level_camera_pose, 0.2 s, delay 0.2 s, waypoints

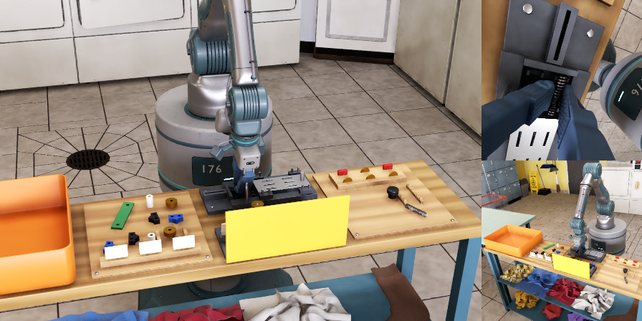R 0 895 1502, -7 97 25, -24 -26 94, 12. Base. Camera 1725, 0 48 87, 100 0 0
R500724625493597525476474594012 B500500500

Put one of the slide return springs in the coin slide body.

R500722625493596526477473593015 B500501500
